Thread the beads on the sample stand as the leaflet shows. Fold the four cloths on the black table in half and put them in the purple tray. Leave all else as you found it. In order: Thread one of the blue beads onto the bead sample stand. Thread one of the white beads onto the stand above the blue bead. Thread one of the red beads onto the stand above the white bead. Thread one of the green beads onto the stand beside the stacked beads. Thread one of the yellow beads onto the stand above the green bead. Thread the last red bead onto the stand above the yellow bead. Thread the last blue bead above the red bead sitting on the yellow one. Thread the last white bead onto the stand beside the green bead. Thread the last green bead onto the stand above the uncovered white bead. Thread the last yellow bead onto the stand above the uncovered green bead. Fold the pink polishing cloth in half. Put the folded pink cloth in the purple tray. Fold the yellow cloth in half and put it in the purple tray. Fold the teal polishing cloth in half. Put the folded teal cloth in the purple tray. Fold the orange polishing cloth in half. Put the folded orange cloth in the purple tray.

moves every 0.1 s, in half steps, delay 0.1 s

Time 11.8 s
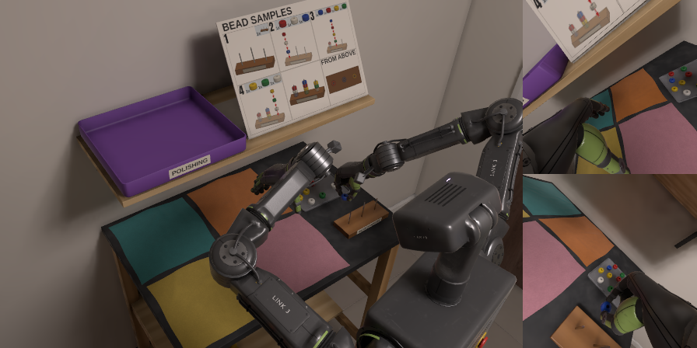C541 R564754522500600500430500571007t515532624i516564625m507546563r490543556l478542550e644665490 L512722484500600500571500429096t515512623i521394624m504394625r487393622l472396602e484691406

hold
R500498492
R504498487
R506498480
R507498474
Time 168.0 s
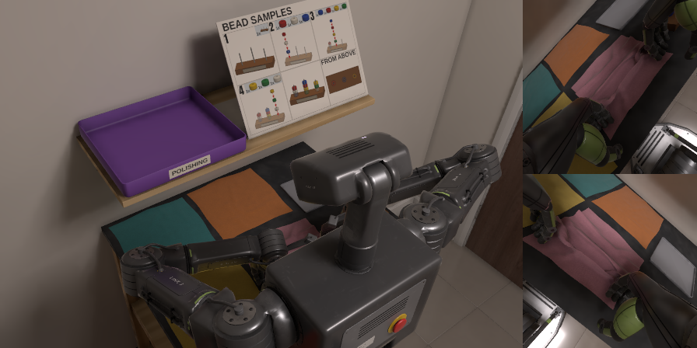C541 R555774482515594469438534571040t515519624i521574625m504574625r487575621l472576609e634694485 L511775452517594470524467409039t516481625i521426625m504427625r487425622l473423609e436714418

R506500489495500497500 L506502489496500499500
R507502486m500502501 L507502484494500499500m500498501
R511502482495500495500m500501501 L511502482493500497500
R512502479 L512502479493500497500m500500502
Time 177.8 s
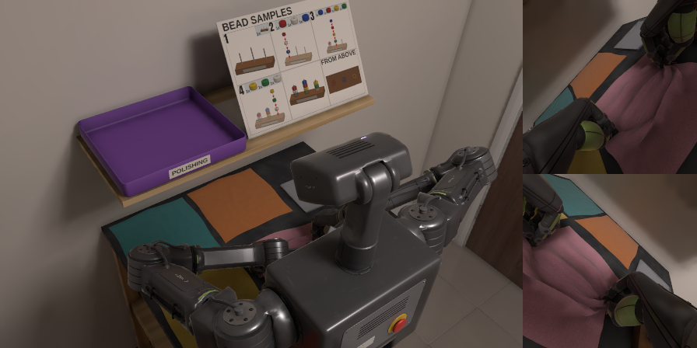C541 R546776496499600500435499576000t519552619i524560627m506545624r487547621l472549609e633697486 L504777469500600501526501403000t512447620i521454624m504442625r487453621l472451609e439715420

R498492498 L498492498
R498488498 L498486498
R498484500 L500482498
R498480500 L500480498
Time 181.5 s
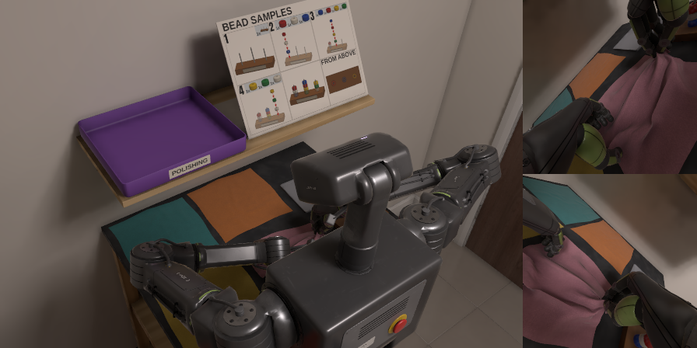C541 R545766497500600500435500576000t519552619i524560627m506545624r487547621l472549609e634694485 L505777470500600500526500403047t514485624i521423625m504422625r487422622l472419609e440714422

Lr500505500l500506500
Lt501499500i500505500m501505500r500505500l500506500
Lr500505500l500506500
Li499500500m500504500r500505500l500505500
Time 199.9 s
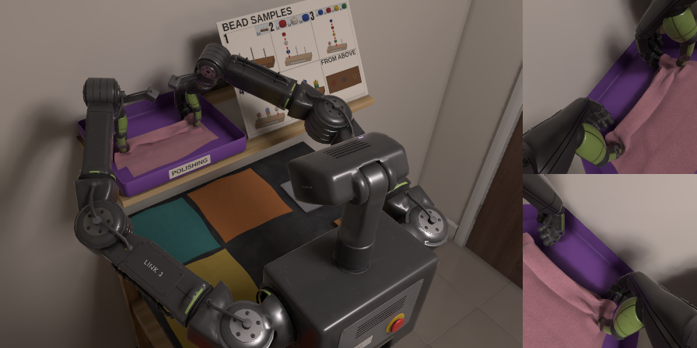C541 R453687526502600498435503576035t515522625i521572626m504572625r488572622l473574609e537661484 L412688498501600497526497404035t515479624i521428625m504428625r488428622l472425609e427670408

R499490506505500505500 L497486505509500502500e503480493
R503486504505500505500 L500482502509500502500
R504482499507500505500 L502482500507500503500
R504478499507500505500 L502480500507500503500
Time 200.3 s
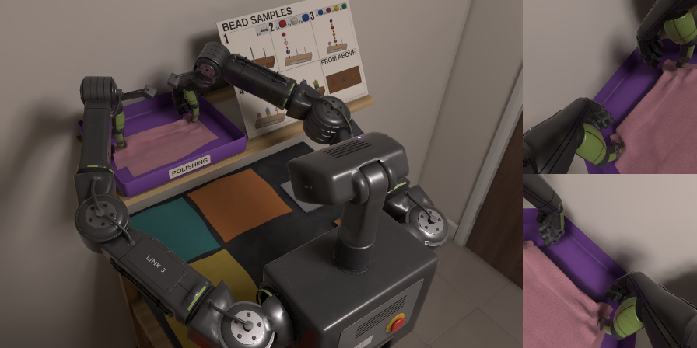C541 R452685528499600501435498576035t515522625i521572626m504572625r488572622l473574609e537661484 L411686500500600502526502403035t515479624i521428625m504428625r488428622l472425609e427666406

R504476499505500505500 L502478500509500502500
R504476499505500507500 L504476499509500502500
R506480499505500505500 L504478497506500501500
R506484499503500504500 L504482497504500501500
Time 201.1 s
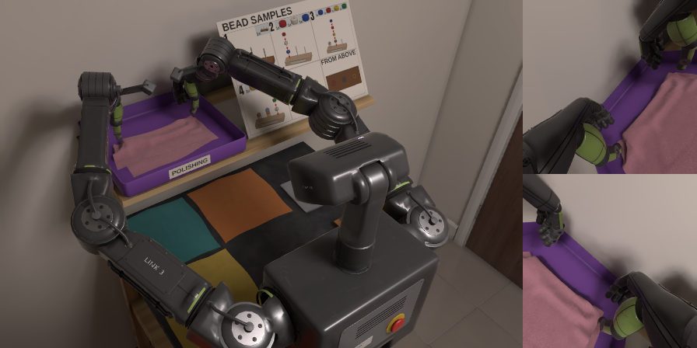C541 R451679528494600507435490575035t515522625i521572626m504572625r488572622l473574609e540658485 L410679501498599510526510404035t515479624i521428625m504428625r488428622l472425609e427664404

hold
hold
L509498492498502500500t500497500m500501500r500502500l500502500
L513498483496502499500t501488498i500505499m500503499r500505500l500505500
L519500474493504497500t500496500i500503500m500505500
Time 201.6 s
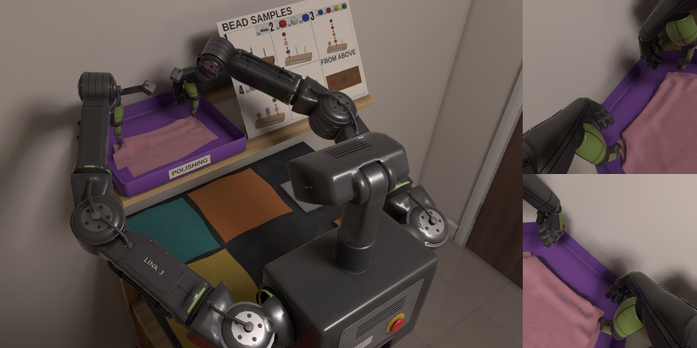C541 R451678528494600507435490575035t515522625i521572626m504572625r488572622l473574609e540658485 L411679500498600509525510404035t515478624i521428625m504428625r488428622l472426609e426664403

L524506469491506496500t500497501i500508501r500505500l500505500
L526512468491506496500t500500501i500502501m500504501r500505500l500505500
L525516471491506496500t500498500i500504500m500504500r500505500l500505500
R504498499 L520520478491506498500t500496500i500504500m500505500
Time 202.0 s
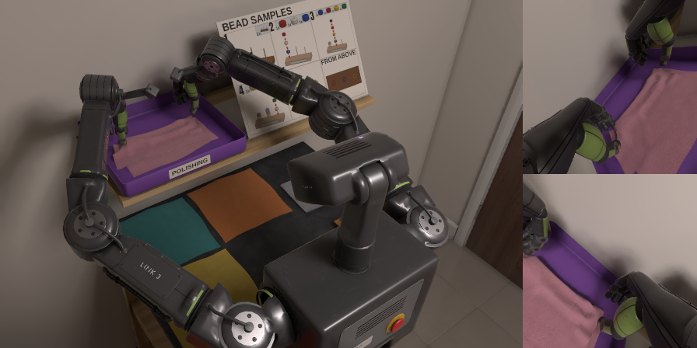C541 R451678528494600507435490575035t515522625i521572626m504572625r488572622l473574609e540658485 L415681494501600504522503402023t515473624i521435626m504433625r488435622l472432609e424665399

L515522485491504498500t501492498i500506499m500502499
L512528489491504498500t500497500i500502500m500502500
L511530492494504499500t501491497i500505498m500503499
L507526495t499503501i500499501m500499501
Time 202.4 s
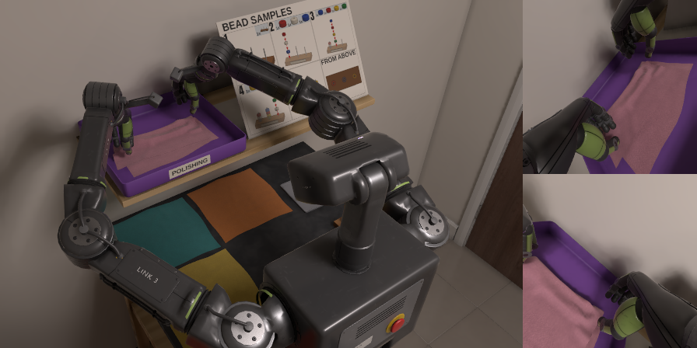C541 R451678528494600507435490575035t515522625i521572626m504572625r488572622l473574609e540658485 L418687490503600497518497402013t516466623i521439625m504437625r488438622l472435609e422667398

L504516497498502500500t500493498i500504499m500502499r500505500l500506500
L504506499t499505502i500497501m500499501r500501500l500502500
L504502499r500499500l500499500
Lm500499501
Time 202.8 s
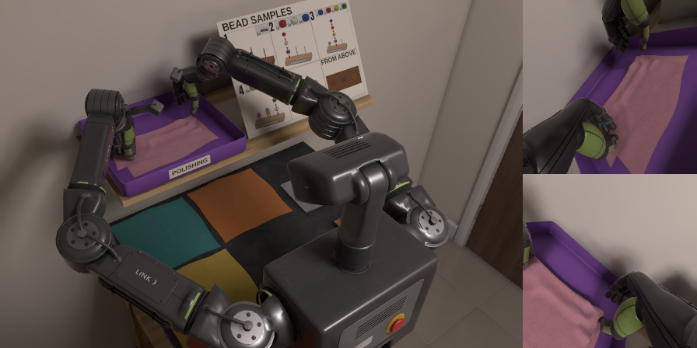C541 R451678528494600507435490575035t515522625i521572626m504572625r488572622l473574609e540658485 L419691489503600496517495402008t515463623i521441625m504439624r488441622l472439609e421669397

Li501497501
Li501497501m500499501
hold
Li500496501
Lm500498501
hold
L506502499500498500500
L507502496500496500500
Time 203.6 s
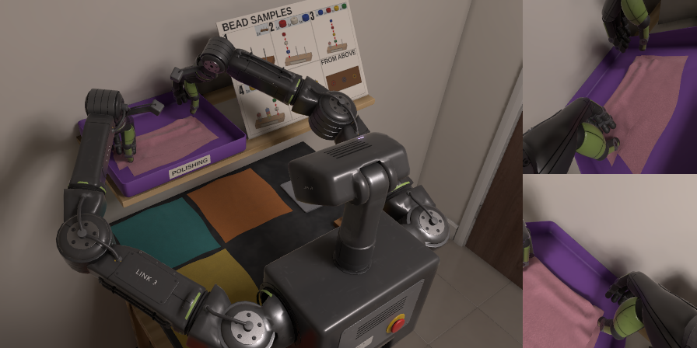C541 R452678528494600507435490575035t515522625i521572626m504572625r488572622l473574609e540658485 L419690489503600496517495402015t515468625i521438625m504438625r488438622l472435609e421668397

L513502493498494500500
L516502491498494500500
L516502489498494500500
L516502489500492500500
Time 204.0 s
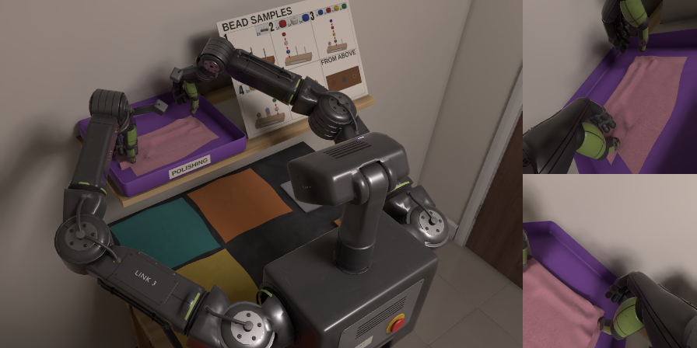C541 R451679528494600507435490575035t515522625i521572626m504572625r488572622l473574609e540658485 L421690488503600496520495402016t515469625i521437626m504438625r488438622l472435609e421668396

L515502491500494500500
L511502494498496498500i500500501
Li500501500
hold
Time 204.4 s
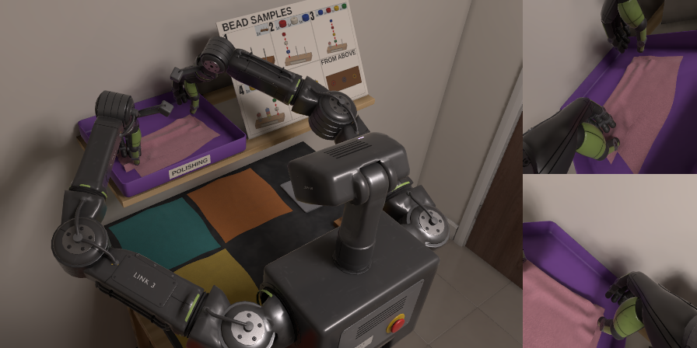C541 R451678528494600507435490575035t515522625i521572626m504572625r488572622l473574609e540658485 L423690487503600496524495403016t515469625i521436626m504437626r488438622l472435609e420668394

Lm500501500
hold
L504502497
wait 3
L502496498
L502488498m500499500
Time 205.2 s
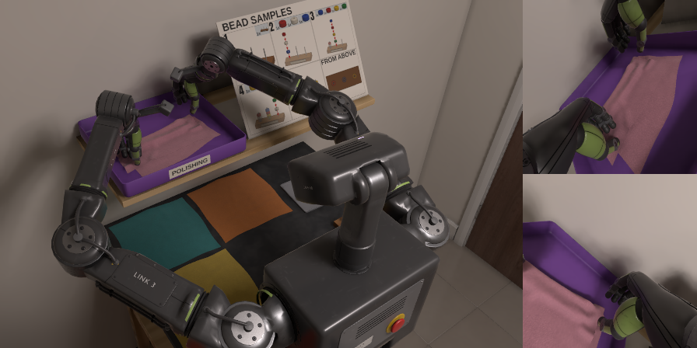C541 R451678528494600507435490575035t515522625i521572626m504572625r488572622l473574609e540658485 L423690487504600496525495403015t515469625i521438626m504438625r488438622l472435609e420668394

L504478499
L506474499r500499500
L504478499500498502500
L504484499500494502500t500501500i500499500m500499500r500498500l500499500
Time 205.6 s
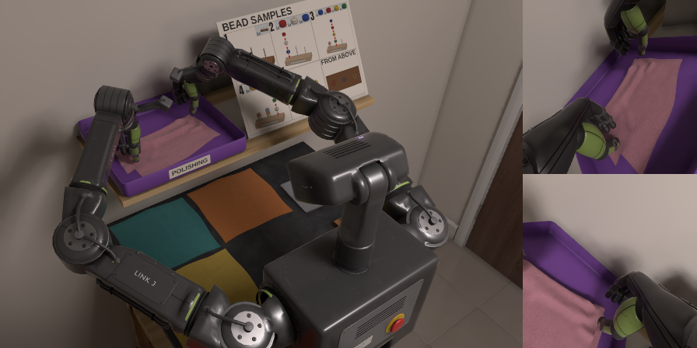C541 R451679528494600507435490575035t515522625i521572626m504572625r488572622l473574609e540658485 L423687486504600495525494403016t515469625i521438626m504438625r488438622l472435609e421666395

L504488497499492504500
L504490497499488504500t500503500i500497500m500497500r500497500l500497500
L505490497499486504500r500498500
L505490495499484504500t500504500i500496500m500496500r500496500l500496500
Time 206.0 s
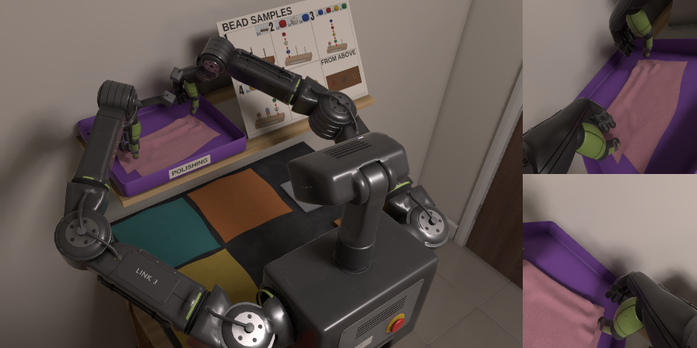C541 R451678528494600507435490575035t515522625i521572626m504572625r488572622l473574609e540658485 L423685486502600495531495405018t515470625i521436626m504436625r488435622l472434610e422664395

L505490493497480507500
L503492493498476509500t500505500i500496500m500496500r500496500l501495500
L505492495498474509500i500496500m500496500r500497500
L507494495498472509500t500504500i500496500m500496500r500496500l500496500
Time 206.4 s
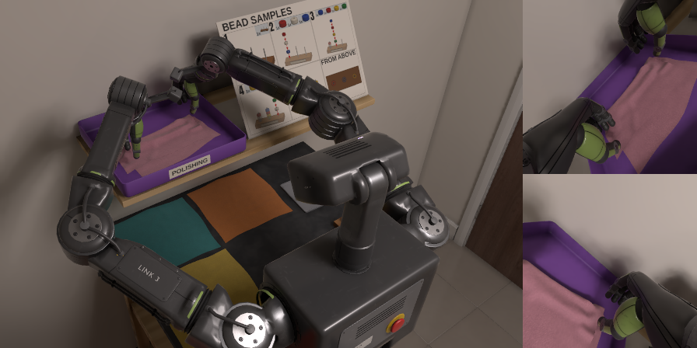C541 R451678528494600507435490575035t515522625i521572626m504572625r488572622l473574609e540658485 L423683485498600494545495411026t515474625i521432626m504432625r488431622l472430610e424661396

L505496493496468509500t500505500i500495500m500495500r500495500l500495500
L504494491496466511500m500496500
L505496493496466511500t501506500i500494500m500494500r500495500l500494500
L505496493498468509500i500496500m500496500r500496500
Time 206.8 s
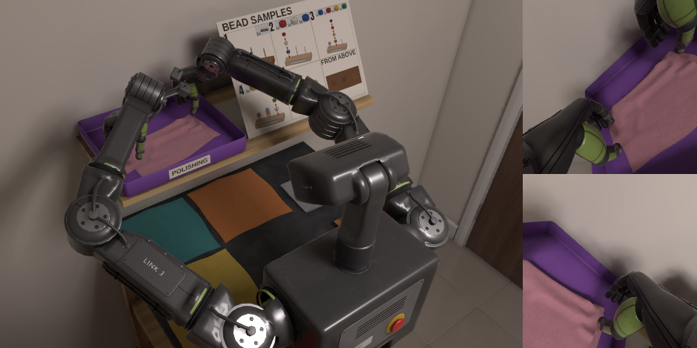C541 R451678528494600507435490575035t515522625i521572626m504572625r488572622l473574609e540658485 L423682483493599490565497424037t514479625i521427626m504426625r488426622l473424610e427657398

L505496493497474507500t500505500i500496500m500496500r500496500l500496500
L503498495497482507500t500503500
L504498497
hold
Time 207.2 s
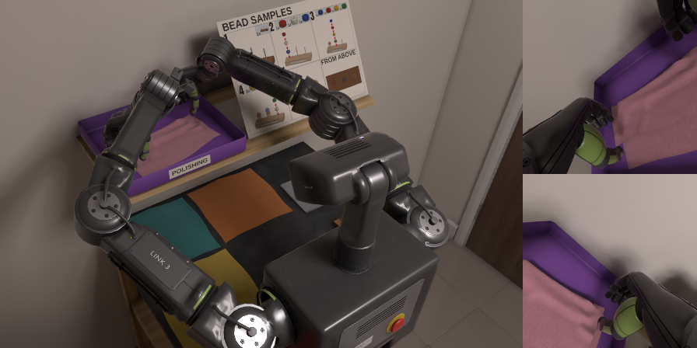C541 R452678528494600507435490575035t515522625i521572626m504572625r488572622l473574609e540658485 L423682482490599487579500439048t515485625i521422626m504422625r487421622l472419610e430655401

L502498498500500500500
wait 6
Lt500501500i500498500m500501500
Lt500507501i499492501m500511495r500506498l500501500
Lt500516501i497482501m501526480r501523488l502517497
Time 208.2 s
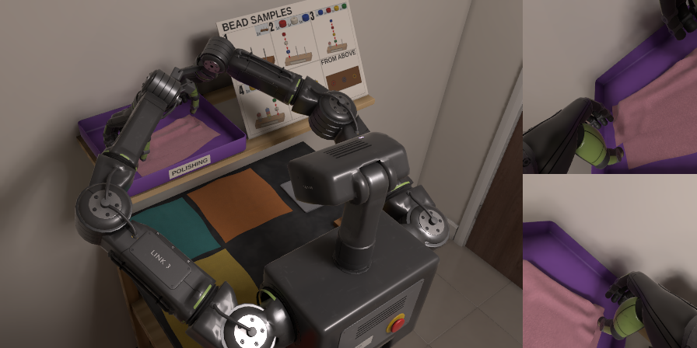C541 R452678528494600507435490575035t515522625i521572626m504572625r488572622l473574609e540658485 L423682482490599487580500439049t515485625i521421626m504421625r487421622l472419610e430655401

Lt500522499i495480499m502532461r502535468l506536483
Lt500520498i495482497m502522457r502532455l507540461
Lm501509471r502515459l504524456
Ll501507471
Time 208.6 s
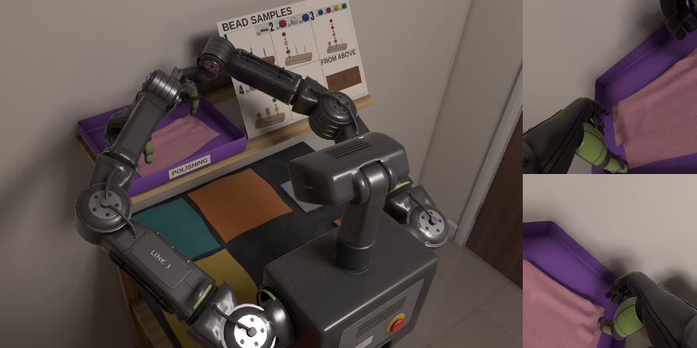C541 R452678528494600507435490575035t515522625i521572626m504572625r488572622l473574609e540658485 L423682482490599487580500439064t515506624i516400625m506455588r489457591l478455592e430655401

Lm500501496l500499487
Lt500501500r500500497l500499496
Ll500499497
hold
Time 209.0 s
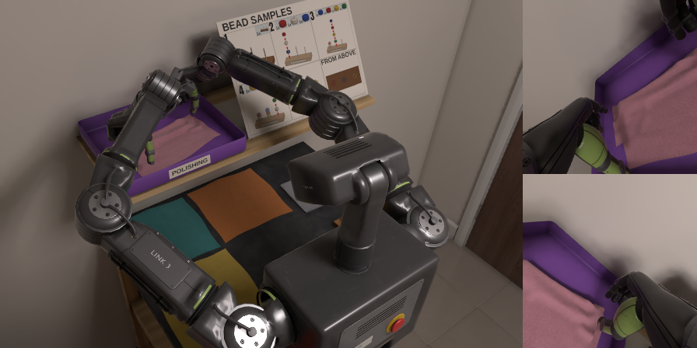C541 R452678528494600507435490575035t515522625i521572626m504572625r488572622l473574609e540658485 L423682482490599487580500439071t515512623i515395624m506457575r490460567l479461561e430655401

L504500497t500499500i500501500
hold
L502500498500498500500t500497501i500503501
L501500496i500502501
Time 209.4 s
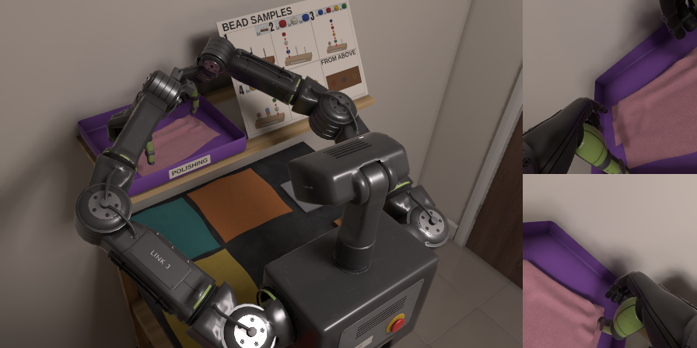C541 R452678528494600507435490575035t515522625i521572626m504572625r488572622l473574609e540658485 L423682482490599487580500439070t515511623i515396624m506457575r490460566l478461560e430655401

L503502495t500495501i500504501
L503504495
L503504493498498500500t500495501i500504501
L503504493t500490502i500511502m500500498r500500499l500500499
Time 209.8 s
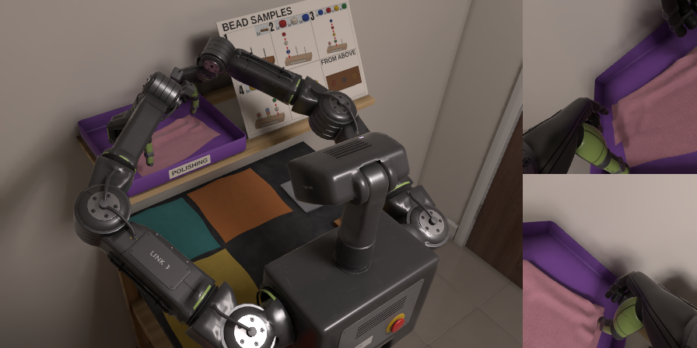C541 R452678528494600507435490575035t515522625i521572626m504572625r488572622l473574609e540658485 L423683481490599486580500440063t515507624i515400625m506457575r490460566l478461560e429655401

L505502495500498500500t500495500i500506500m500500499r500499500e502496498
L503502495r500499500
L503502495500498502500i500500499m500500501r500500501l501500500
L503504493t500498500i500501500
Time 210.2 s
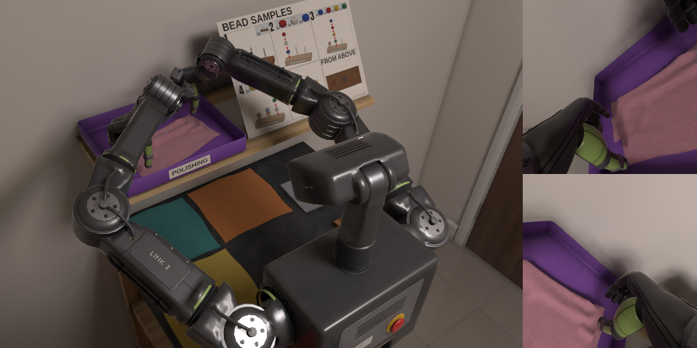C541 R452678528494600507435490575035t515522625i521572626m504572625r488572622l473574609e540658485 L423684480490598486581500441052t515500625i515408626m506457574r490459566l478461559e429655400

L503504493500498500500t500493501i500508501m500499500r500500499
L503504495500498500500t501479500i501522500m500500497r500500497l500500498
L503504495498498500500t500498500i500503500m501500500r500500499l500500501
L503502493t499501499i499499499m500500501r500500501l500500501
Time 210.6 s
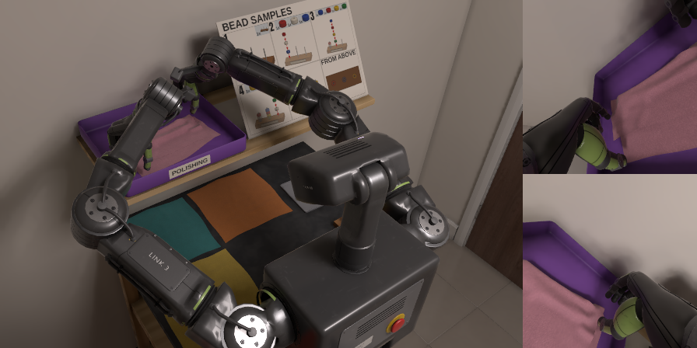C541 R451678528494600507435490575035t515522625i521572626m504572625r488572622l473574609e540658485 L423686479490598486582500442041t515493625i516416626m506456573r490460565l479461559e429655399

L503502495500498500500t499504499
L503502495
L503504493500498500500t500496500i500504500
L503504493t500495500i500505500
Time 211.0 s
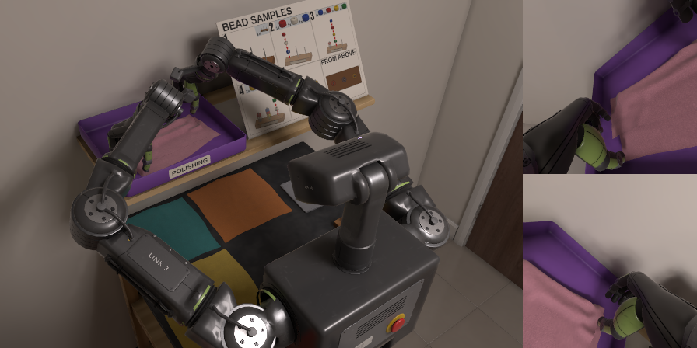C541 R452678528494600507435490575035t515522625i521572626m504572625r488572622l473574609e540658485 L423687478490598485582500443040t515492624i515415625m506456574r490460566l479461560e428655399

L503502495500498502500t501490500i501509500m500500499r500500499l500500499
L504500497t500496500i500503500m501500500r500501500l500500499
L504498497t500488498i501513498m500500499r500500499
Lt500501500i500498500m500500501r500500501l500500501
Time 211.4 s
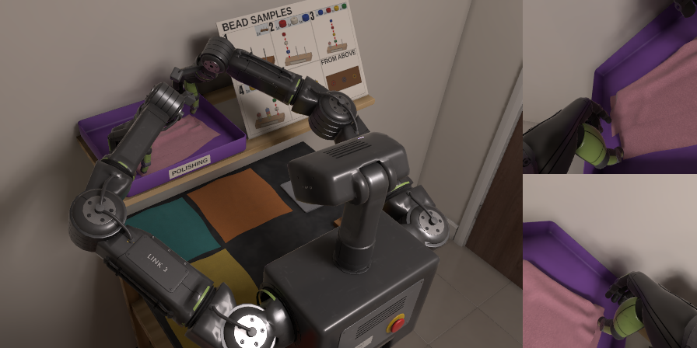C541 R451678528494600507435490575035t515522625i521572626m504572625r488572622l473574609e540658485 L423688478489598485583500445029t515484624i515423625m506456574r490460566l479461559e428656399

Li500497500l500500501
L504498499
hold
hold
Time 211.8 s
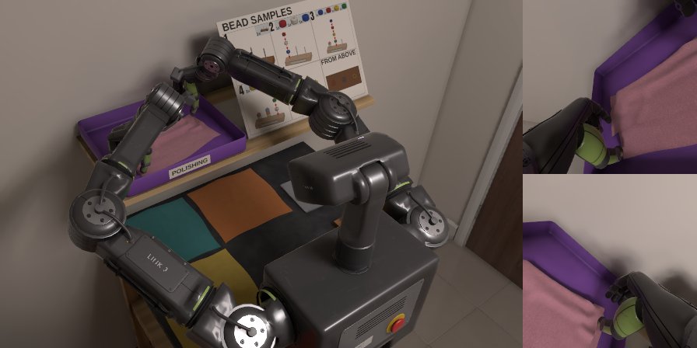C541 R451678528494600507435490575035t515522625i521572626m504572625r488572622l473574609e540658485 L423688477489598485583500445030t515484624i515422625m506456575r490460567l478461560e428656398

hold
L502500500
L502502498500498500500
L502506498
L504510497500498500500
L504510497
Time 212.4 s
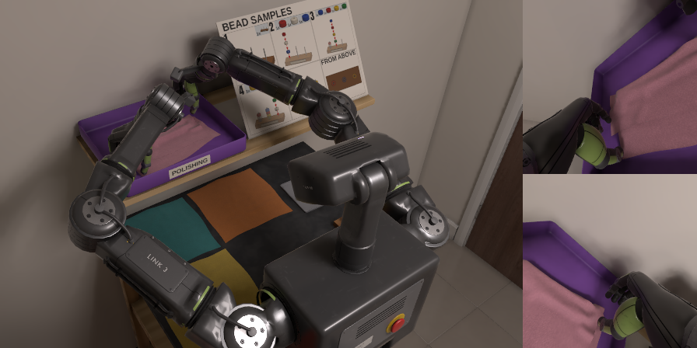C541 R452678528494600507435490575035t515522625i521572626m504572625r488572622l473574609e540658485 L423689477490598485584500445030t515485624i515422625m506456575r490460567l478461560e428656399

L502510498500498500500
L502508498
L502510498498498500500
L502510498t500501500
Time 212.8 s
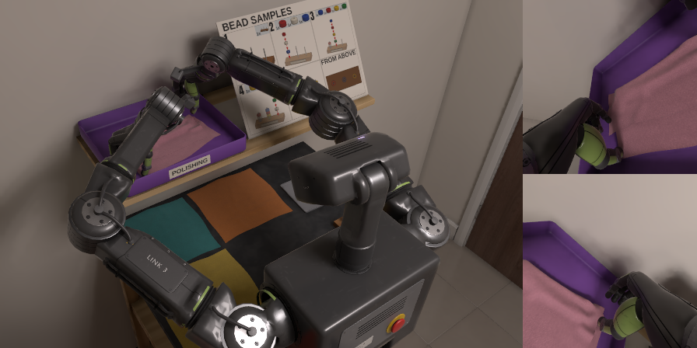C541 R452678528494600507435490575035t515522625i521572626m504572625r488572622l473574609e540658485 L423691477490598485584500446030t515484624i515421625m506456575r490460567l478461560e427657398

hold
hold
R502498498502500500500 L503508495t501500500
L505506493t501489499i501511499m500500498r500500498l501500499
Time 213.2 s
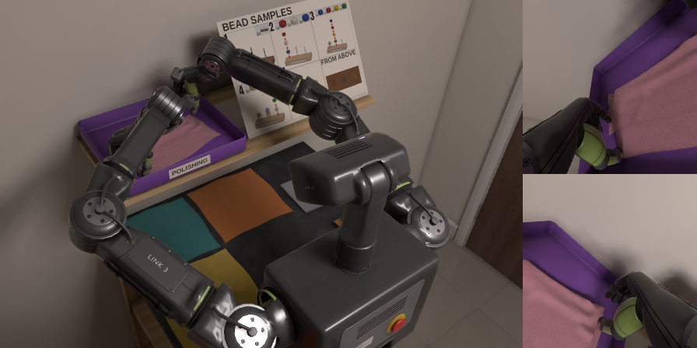C541 R452678528494600507435490575035t515522625i521572626m504572625r488572622l473574609e540658485 L423691477490598485585500447030t514484624i515421625m506456575r490460567l478461560e427657399

L507506493t503475495i503525495m500500497r500500497l501500497
L509506494t504461487i505539487m500500497
L507504495t504463485i505535485m500500497r500500497l501500497
L507500495t502479492i502518493m500500497r500500497l501500497
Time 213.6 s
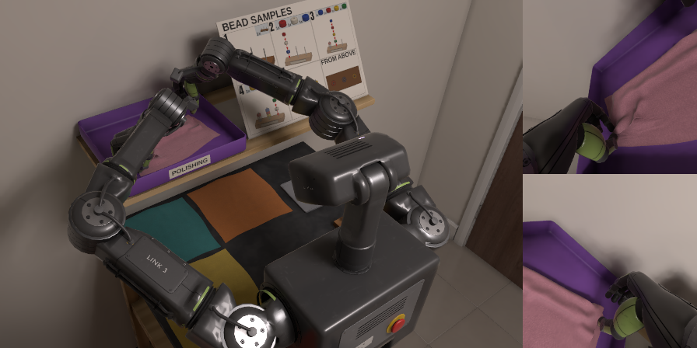C541 R452678528494599508435490575035t515522625i521572626m504572625r488572622l473574609e540658485 L424692476490598484585500447000t517460619i518446620m506456572r490460564l479461557e427657398

L509498494t501487496i501511497m500500497r500500497
L511498494t502483494i502516494m500500497r500500497l500500498
L509500494t502484494i502516494m500500497r500500497l500500498
L509502494t501481492i501519492m500500497l500500498
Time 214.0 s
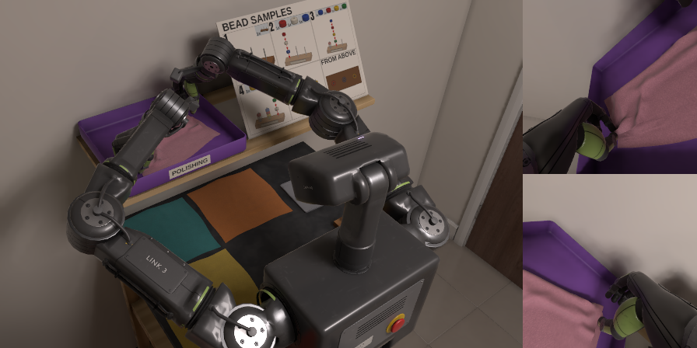C541 R452678528494599508435490575035t515522625i521572626m504572625r488572622l473574609e540658485 L425691475490598484585500447000t517460621i520445622m506456568r491460560l479461554e427656398

L509502496t501479490i499520490m500500497r500499498l500499498
L509504496t500480491i498518491m500500497r499499498
Lt501484494i500515494l500499499
Lt501489497i500510497m500499498r499499498l500499499
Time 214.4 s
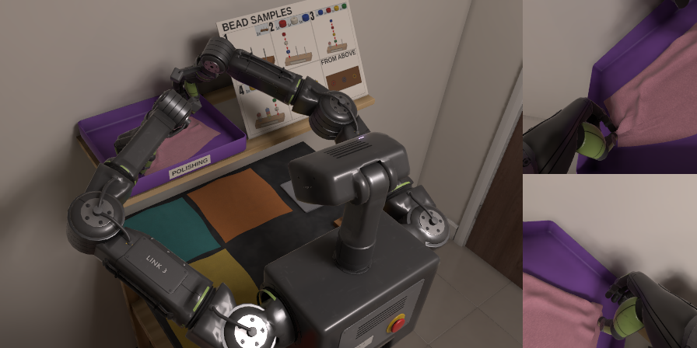C541 R452678528494599508435490575035t515522625i521572626m504572625r488572622l473574609e540658485 L427691475490598484585500447000t516460621i519446623m506456564r490459558l479460552e427656398

Lt501493498i499507498
Lt500495499i499504499r500499499l500499499
Lt500498500i499502500r500498499
Lt501499501i500500501m500500501r500498500
Lt501501501i500499501m500500502r500499501l500501501
Lt500504501i499495501m500501504r500501504l501501503
L500504498t500503501i499496501m500501506r500502505l501502505
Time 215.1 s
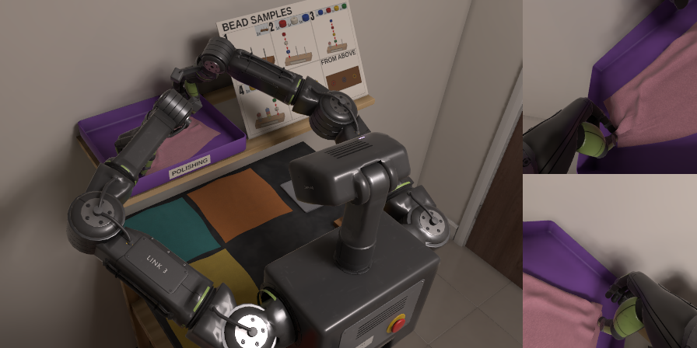C541 R452678528494599508435490575035t515522625i521572626m504572625r488572622l473574609e540658485 L427691475490598485585500447000t515461623i517446624m506455563r490457556l478458551e427656398

L500500498m500501506r500502506l501501505
L502496498m500500502r500500502l500500502
L502492498t500504501i499496501m500500502r500500502l500500502
L502490500t500506501i499494501m500500502r500500502l500500502
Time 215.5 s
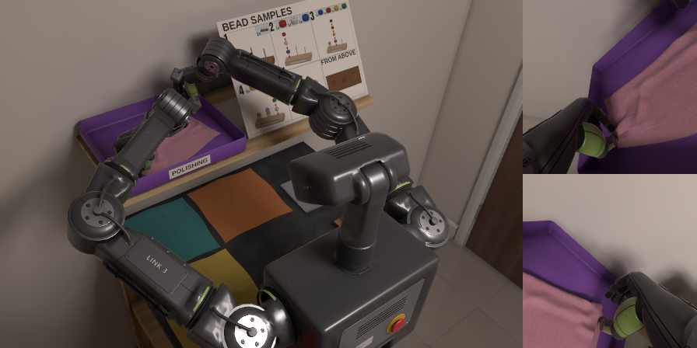C541 R452678528494599508435490575035t515522625i521572626m504572625r488572622l473574609e540658485 L427691475490598484585500447000t515463624i516443624m506457570r490459562l479460556e427656398

L504490499t500510500i499490500m500499503l501501503
L504492499t500506500i499494500m500500502r500500502
L504490499t501507500i500493500m500500502r500500502l500500501
L504488499l500500501
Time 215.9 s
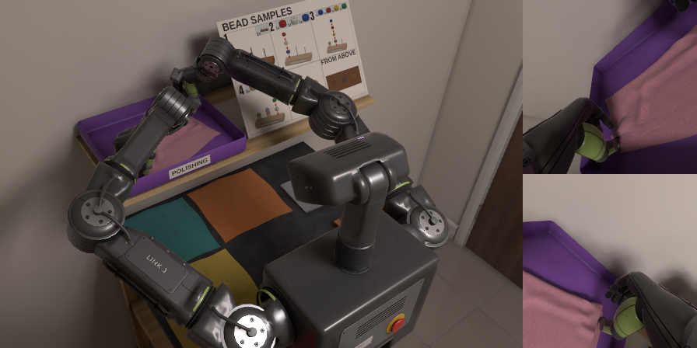C541 R451678528494599508435490575035t515522625i521572626m504572625r488572622l473574609e540658485 L427689475490598484585500447011t515471624i515435625m506456572r490459564l479461559e427655398

L502488500502506500500m500500502r500501501
L502486500504512497500t500502500
L502482500504518497500
L502478500505522495500
